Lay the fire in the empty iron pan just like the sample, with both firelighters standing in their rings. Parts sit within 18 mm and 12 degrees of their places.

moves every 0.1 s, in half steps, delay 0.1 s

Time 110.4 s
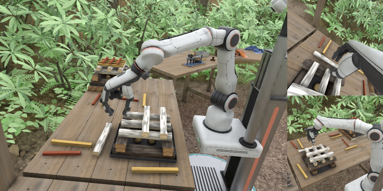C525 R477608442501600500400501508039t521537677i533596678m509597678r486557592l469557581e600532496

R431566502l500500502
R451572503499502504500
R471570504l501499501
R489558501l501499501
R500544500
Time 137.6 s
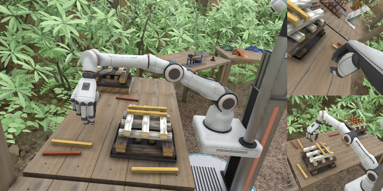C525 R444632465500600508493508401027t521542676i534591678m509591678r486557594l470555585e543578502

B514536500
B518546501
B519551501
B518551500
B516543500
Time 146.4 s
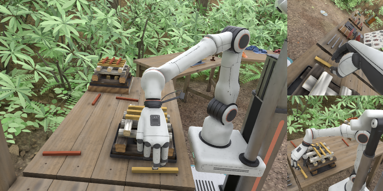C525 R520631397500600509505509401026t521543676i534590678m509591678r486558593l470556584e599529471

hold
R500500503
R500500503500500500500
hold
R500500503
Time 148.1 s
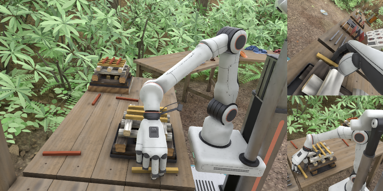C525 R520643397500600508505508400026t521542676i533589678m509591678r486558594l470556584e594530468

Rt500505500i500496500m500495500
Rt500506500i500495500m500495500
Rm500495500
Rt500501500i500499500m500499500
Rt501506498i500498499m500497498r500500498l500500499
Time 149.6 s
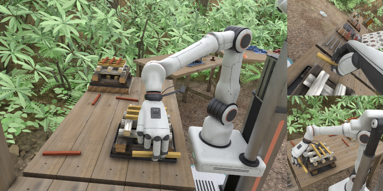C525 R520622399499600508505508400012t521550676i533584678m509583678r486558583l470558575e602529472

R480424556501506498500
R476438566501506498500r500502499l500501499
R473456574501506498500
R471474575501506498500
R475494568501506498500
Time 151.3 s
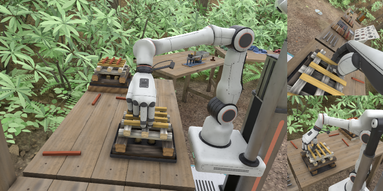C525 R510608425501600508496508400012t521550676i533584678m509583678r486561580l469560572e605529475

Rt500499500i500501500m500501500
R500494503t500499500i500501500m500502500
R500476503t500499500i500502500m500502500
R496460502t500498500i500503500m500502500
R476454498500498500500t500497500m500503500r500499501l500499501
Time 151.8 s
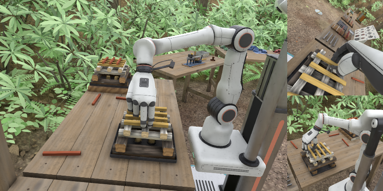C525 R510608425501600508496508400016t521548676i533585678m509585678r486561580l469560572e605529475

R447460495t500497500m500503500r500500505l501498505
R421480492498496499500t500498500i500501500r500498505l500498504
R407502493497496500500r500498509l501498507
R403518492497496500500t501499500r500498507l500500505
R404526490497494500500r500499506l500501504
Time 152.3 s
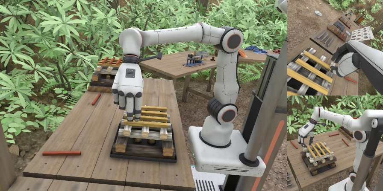C525 R494599423501600507499507400023t521545676i534589678m509589678r486558586l469557578e590531472

R404532490l500500502
R406536492497496503500r500500503l501500502
R408540491497496503500
R408544491497496503500l501499501
R411546491497496503500l500499501
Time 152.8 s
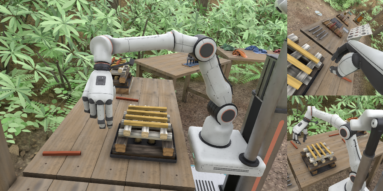C525 R468608420501600505503505400024t522544676i534589678m509589678r486557594l469557583e563541468

R414550494497496503500l500499501
R417554493497496503500
R421560492496496502500l501499501
R433562493496496502500
R446562496
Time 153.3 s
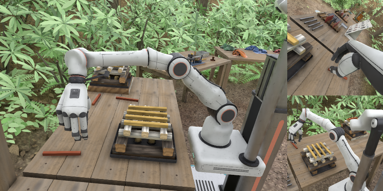C525 R447620418501600504507504400024t522544676i534589678m509589678r486557594l469556584e539563464

R466550497499498504500
R483540499
R494520501
R500504500499500502500
R502498501
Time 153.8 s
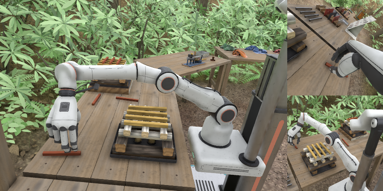C525 R437634416500600503509503400024t522544676i534589678m509589678r486557594l470555585e530577463

hold
hold
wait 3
R502496504
hold
hold
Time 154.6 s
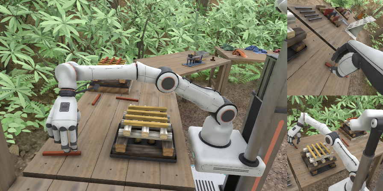C525 R436634416500600502509502400024t522544676i534589678m509589678r486557594l470555585e530576464

R503498500
R503506500
R502522501
R503532503
R503534503
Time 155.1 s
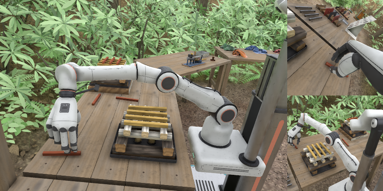C525 R436636417500600502509502400024t522544676i534589678m509589678r486557594l470555585e530576464

R502524501
R502518501
R503510503
hold
R502500501
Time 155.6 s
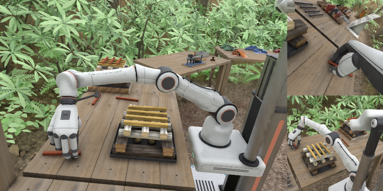C525 R436643417500600502509502400023t522544676i533588678m509589678r486557594l470555585e530576464

R502500501i500501500
Ri500501501m500501501
Rt500504501i500497501m500496501
Rt500504500m500496500
Rt500505500i500495500m500494500
Rt500501499i500498499m500499499
Rt500505499i500496499m500498499r500500498l500500498
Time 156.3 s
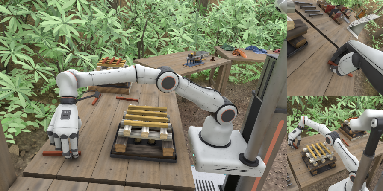C525 R436643416500600502509502400016t522548677i534586679m509584678r486557594l470555585e530576464

Rt500508498i499495499m500497499r500500496l501500496
R503490503t500508498m500496499r500500496
R506472499500502500500r500500496l501501496
R516452493500510500500m499496499r500500496l501501496
R536446485500522500500r499500496
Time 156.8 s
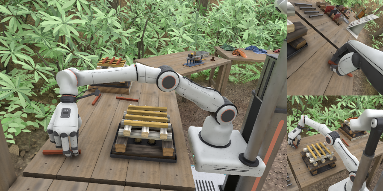C525 R437639416500600502508502400010t522551676i533583678m509583678r486557589l470556579e531575464

R549446481502530501500t501507498r499501496l500501497
R559446479502534501500r500501496l500501497
R559448482500536500500
R560450485500538500500i500496498r500501496l500501497
R558454486500536500500
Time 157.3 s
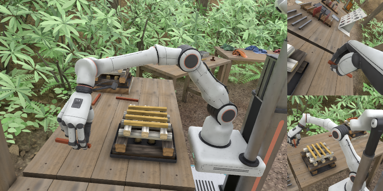C525 R451626411501600502477502403010t522551676i533583678m508582678r486558583l470557575e550551464

R560456487500536500500
R560456490500536500500t500507498i499497499m500496498r499502499l500501499
R559458495502536501500
R559458497502536501500
R557460500500536500500r500502499
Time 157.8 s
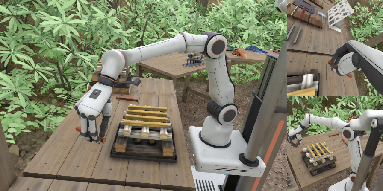C525 R466615408501600502445502416010t522551676i533582677m508582678r486560580l469559572e575536466

R557462503500538500500
R557464506501536498500
R558464509501536498500
R556464510503536500500
R555466515503536500500
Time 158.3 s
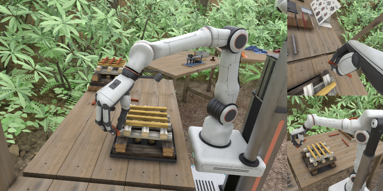C525 R481605409502600501420502440010t522551676i533582677m509582678r486561579l469559572e597529471

R556468518501536498500
R554470519501536498500
R555472522501536498500
R554476526503538497500
R554480529504538498500
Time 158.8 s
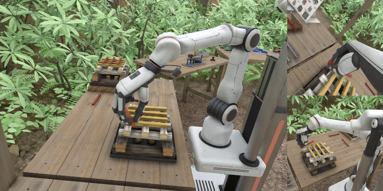C525 R496598414501600499404501471010t522551676i533582677m509582678r486561579l469559572e614529479

R553486531504536498500
R548492530503532497500
R541504526503526497500
R529518519503518497500
R515522513503510497500
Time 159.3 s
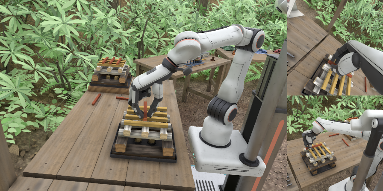C525 R508596421501600499400501499010t522551676i533582677m509582677r486561579l469559572e624531487

R505512507503504497500
hold
hold
hold
hold
R500502500
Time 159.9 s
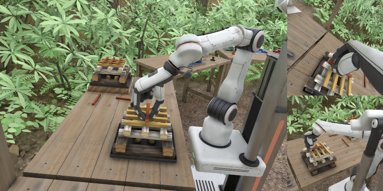C525 R510598422502600500400502503010t522551676i533582677m509582677r486561579l469559572e625531488

hold
hold
hold
B497498500
B487492500
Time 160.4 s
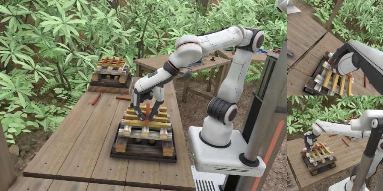C525 R510599422503600500400503503010t522551676i533582677m509582677r486561579l469559572e624531488

B475485500
B469481500
B474484500
R499500502 B486491500
hold
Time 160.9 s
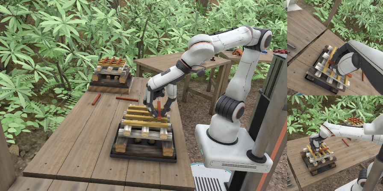C525 R523598429502600500400502503010t522551676i533582677m509582677r486561579l469559572e636531494

hold
hold
hold
hold
R504512501
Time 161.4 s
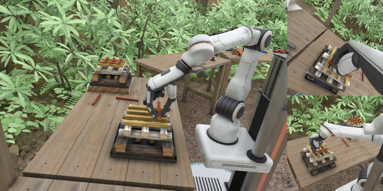C525 R522599429503600500400503503010t522551676i533582677m509582677r486561579l469559572e637531494

R507524501500502500500
R504526501
R502516501
R500508503
hold
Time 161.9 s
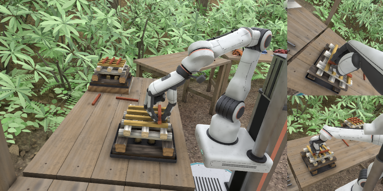C525 R523604429503600500400503504010t522551676i533582677m509582677r486561579l469559572e637531495

hold
hold
Rt499507498i500498500m500496498
hold
R500498500
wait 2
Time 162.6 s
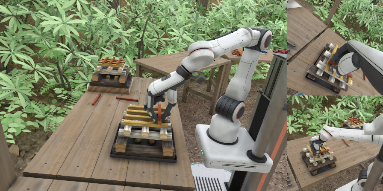C525 R523604429503600500400503504010t521551676i533583678m509582677r486561579l469559572e637531495

R499500502
hold
Rt500505499m500497499
R502500501t500502500i500499500m500499500
R502502501t500499500i500501500m500501500
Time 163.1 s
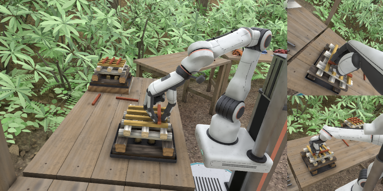C525 R523604429503600500400503504010t521551676i533583678m509582677r486561579l469559572e637531494

R500500503i500502500m500501500
R500494503t500498500i500503500m500502500
R500478503t500498500i500503500m500503500
R499462507499498502500t500496500i500504500m500504500r500500501l500500501
R492458532500490500500m500504500r500500504l500499502
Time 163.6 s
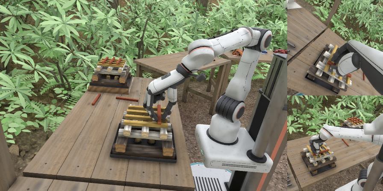C525 R523601429502600500400502504017t521548676i533586678m509585678r486561579l469559572e637531495

R481466560500480500500t500497500r500499506l501497507
R473482582500472500500i500501500r500497510l501498505
R470498592499468502500m500501500l501498507
R470510595499468502500r500500503l501499506
R472514593499470502500r500500503
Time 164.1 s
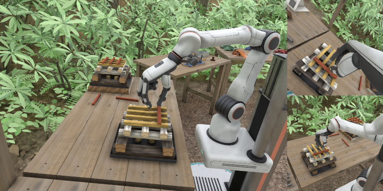C525 R517596447502600500402502482023t521545676i533589678m509589678r486558590l470556581e644532491

R471516591500470500500
R471520588502470501500l500500501
R471522591502470501500r500499502
R472524593502468501500
R470526595502468501500
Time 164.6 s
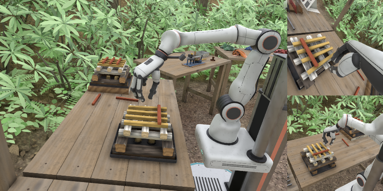C525 R509601472502600500411502455023t521544676i533589678m509589678r486557594l470555584e638530481

R468530598502468501500
R469530597500468500500
R470530595500468500500
R469532597502466501500
R469534597503466500500
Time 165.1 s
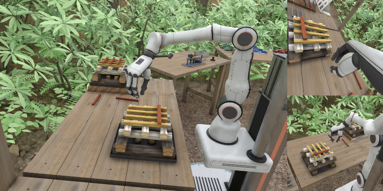C525 R501608495501600500427501432023t521544676i533589678m509589678r486557594l470555584e616529484

R472534593501468498500
R472536593500468500500
R472536593502470501500
R472536593503470500500
R471538591503468500500
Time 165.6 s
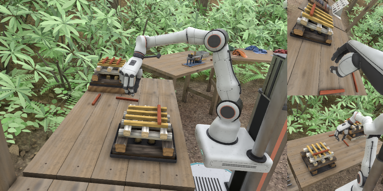C525 R492619523501600501453501412023t521544676i533589678m509589678r486557594l470555584e591535500

R471542591501468498500
R474542585501472498500
R477542577502474501500
R483536558502480501500
R488530539503486500500
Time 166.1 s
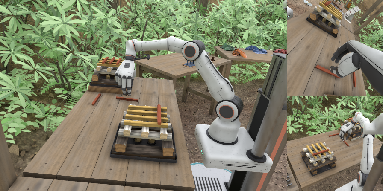C525 R484630546500600501479501402023t521544676i533589678m509589678r486557594l470555584e571553518

R493522520503492500500
hold
R500498500
hold
R501498498
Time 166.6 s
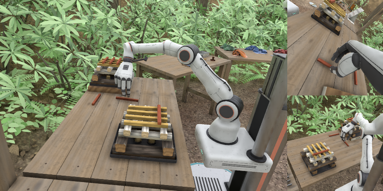C525 R483634551500600501484502401023t521544676i533589678m509589678r486557594l470555584e566560523

hold
hold
R503496497
hold
R503498497
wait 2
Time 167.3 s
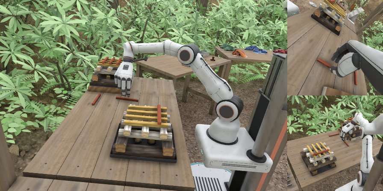C525 R483634550500600502483502401023t521544676i533589678m509589678r486557594l470555584e566560522

R501514498
R500530500
R500536500
R501530498
R503524500
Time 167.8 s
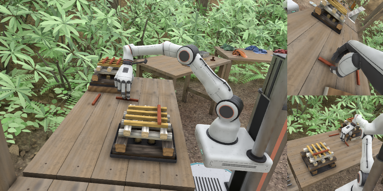C525 R483639550501600502483502401023t521544676i533589678m509589678r486557594l470555584e565561523

R503518500
hold
R501504498
Rt500499500
hold
Rt500502500i500498500m500498500
Rt500504500i500496500m500496500
